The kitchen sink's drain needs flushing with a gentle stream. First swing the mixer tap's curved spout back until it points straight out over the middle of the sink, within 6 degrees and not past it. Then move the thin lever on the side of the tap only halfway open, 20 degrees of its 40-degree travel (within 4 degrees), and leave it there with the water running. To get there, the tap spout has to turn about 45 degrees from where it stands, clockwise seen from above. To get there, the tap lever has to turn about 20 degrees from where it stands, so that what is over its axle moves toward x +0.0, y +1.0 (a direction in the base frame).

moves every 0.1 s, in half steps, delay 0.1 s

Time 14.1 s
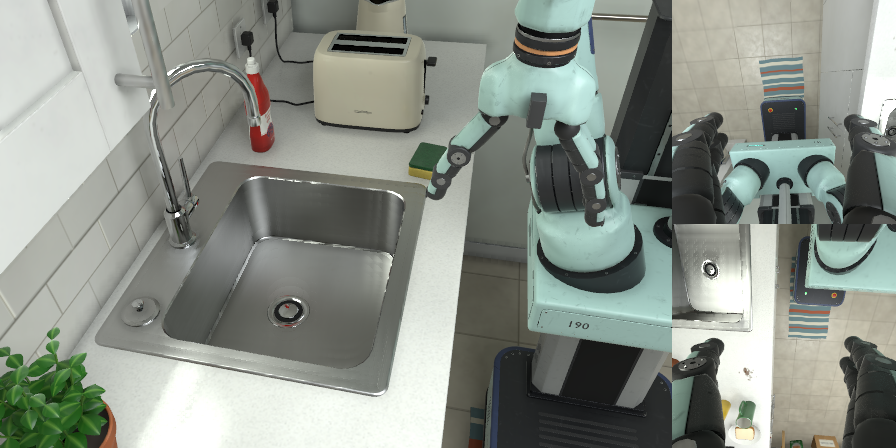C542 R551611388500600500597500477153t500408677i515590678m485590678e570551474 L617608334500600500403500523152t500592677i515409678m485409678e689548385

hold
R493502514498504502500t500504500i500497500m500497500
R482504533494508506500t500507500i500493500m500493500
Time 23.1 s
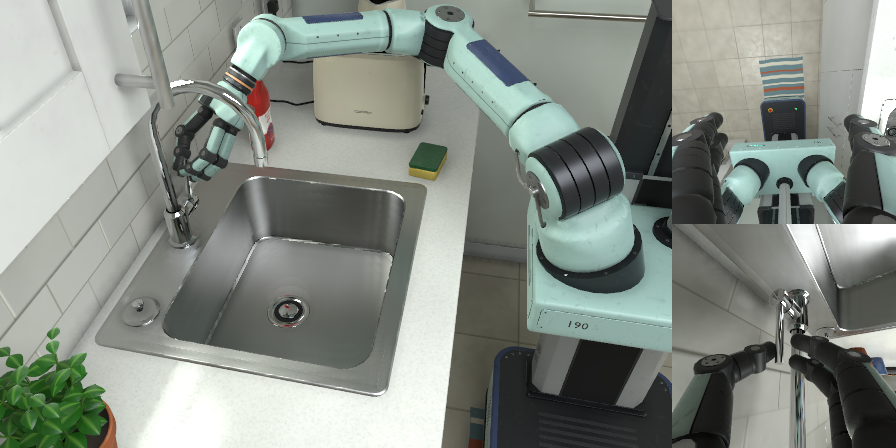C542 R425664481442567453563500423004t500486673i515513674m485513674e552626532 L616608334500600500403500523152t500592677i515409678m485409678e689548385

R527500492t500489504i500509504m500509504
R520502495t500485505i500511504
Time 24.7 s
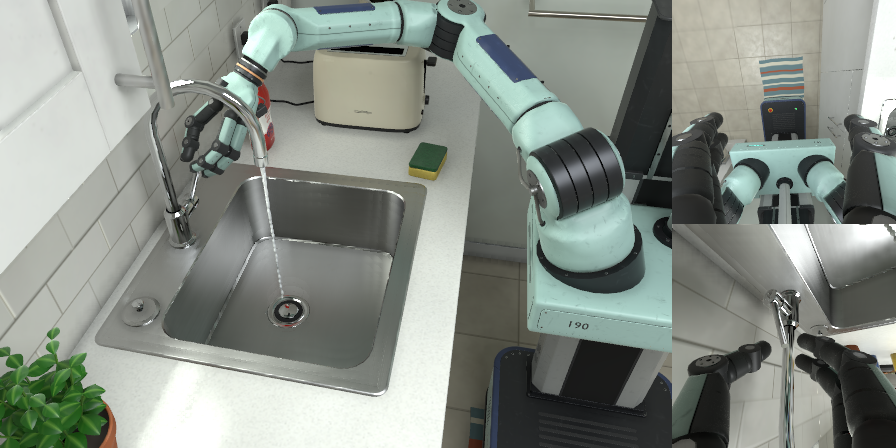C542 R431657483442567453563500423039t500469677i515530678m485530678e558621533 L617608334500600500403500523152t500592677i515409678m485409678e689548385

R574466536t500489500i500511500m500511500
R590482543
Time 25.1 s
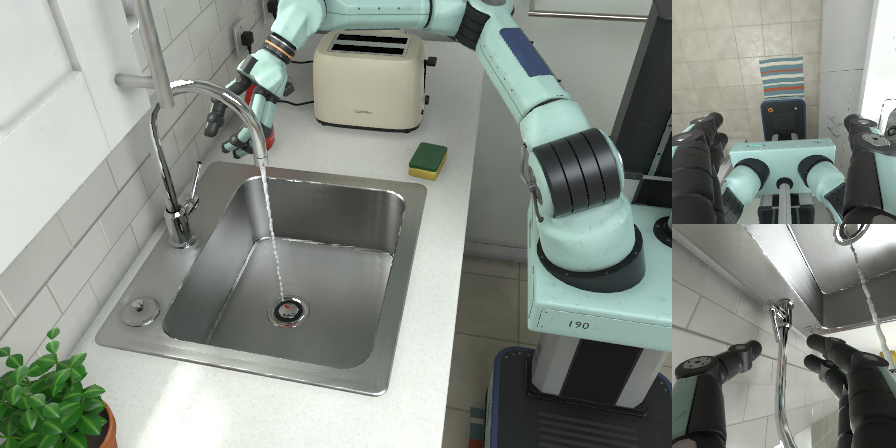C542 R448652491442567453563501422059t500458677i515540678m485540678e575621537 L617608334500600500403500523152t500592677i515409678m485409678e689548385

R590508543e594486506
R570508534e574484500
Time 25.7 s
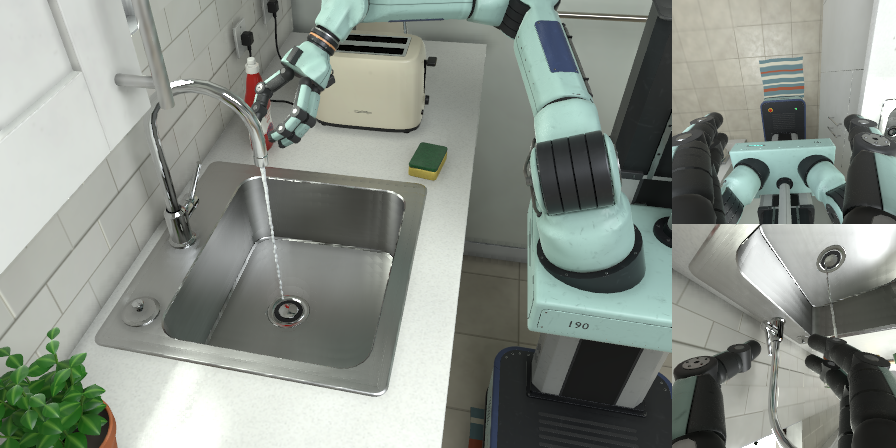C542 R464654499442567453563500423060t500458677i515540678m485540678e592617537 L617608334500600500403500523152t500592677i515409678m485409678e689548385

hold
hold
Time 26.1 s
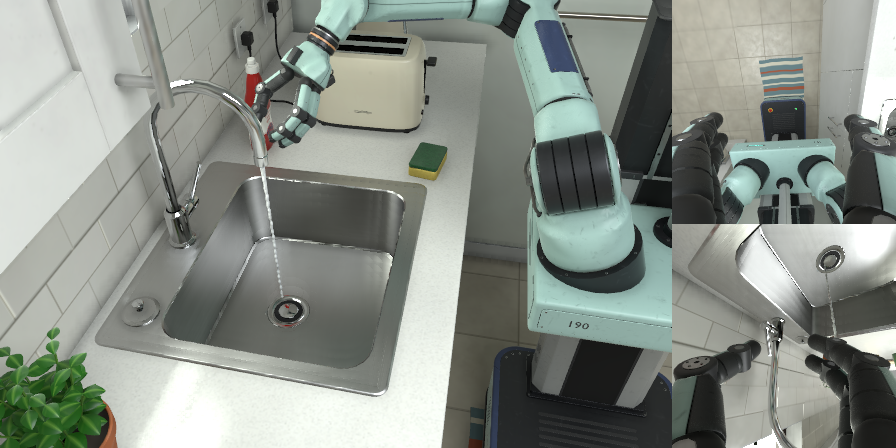C542 R464654499442567453563500423060t500458677i515540678m485540678e592616537 L617608334500600500403500523152t500592677i515409678m485409678e689548385

hold
hold
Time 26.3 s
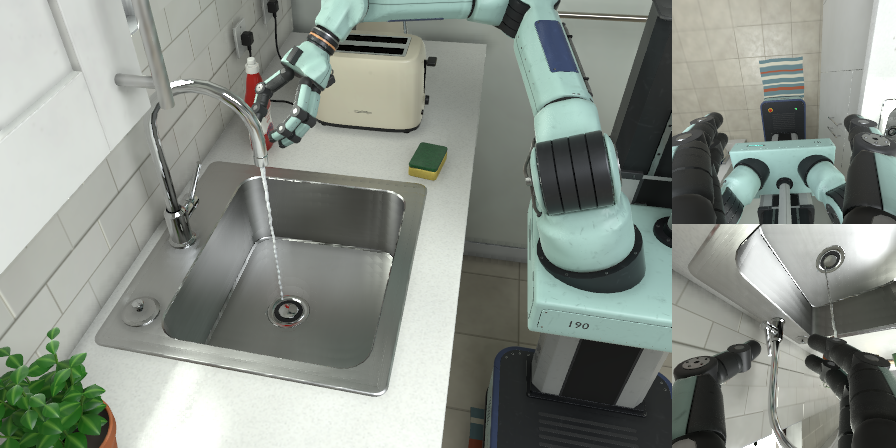C542 R464654499442567453563500423060t500458677i515540678m485540678e592616537 L617608334500600500403500523152t500592677i515409678m485409678e689548385

hold
hold
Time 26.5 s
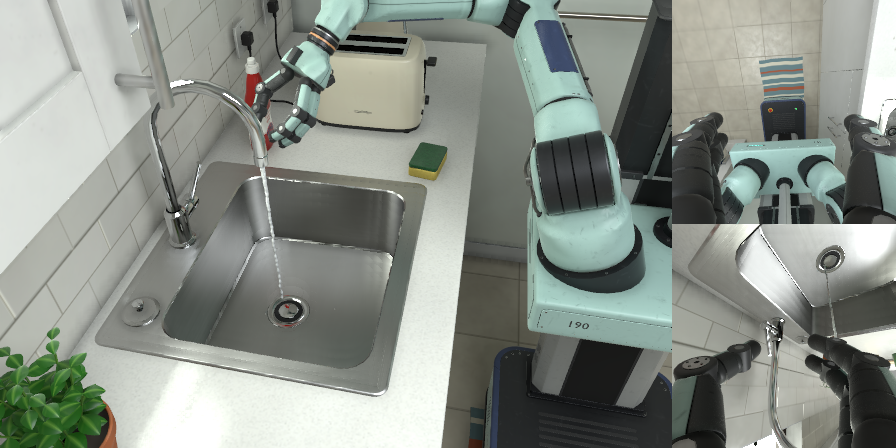C542 R464654499442567453563500423060t500458677i515540678m485540678e592616537 L617608334500600500403500523152t500592677i515409678m485409678e689548385

hold
hold
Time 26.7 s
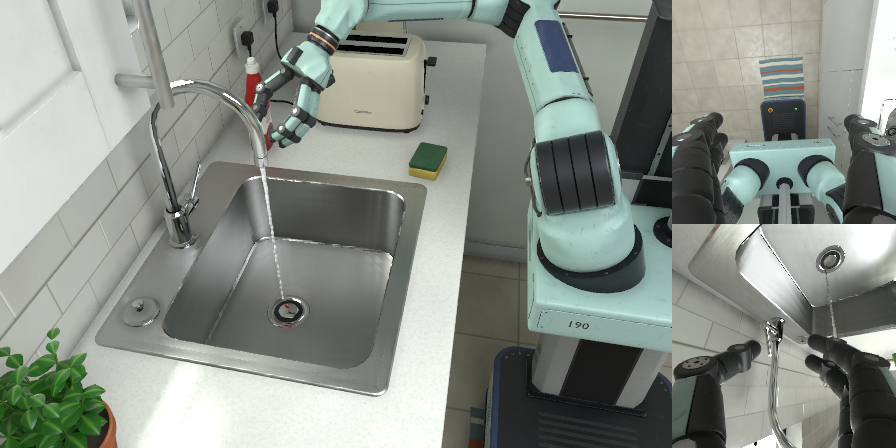C542 R464654499442567453563500423060t500458677i515540678m485540678e592616537 L617608334500600500403500523152t500592677i515409678m485409678e689548385

hold
hold
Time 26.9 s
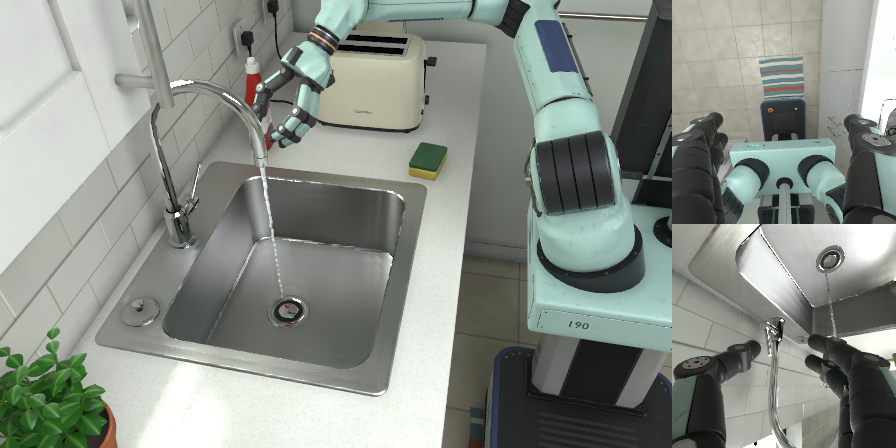C542 R464654499442567453563500423060t500458677i515540678m485540678e592616537 L617608334500600500403500523152t500592677i515409678m485409678e689548385

hold
hold
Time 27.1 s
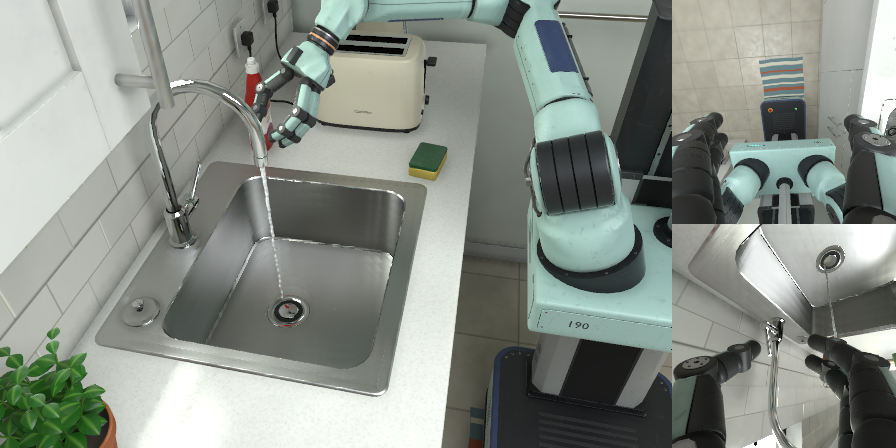C542 R464654499442567453563500423060t500458677i515540678m485540678e592616537 L617608334500600500403500523152t500592677i515409678m485409678e689548385

done
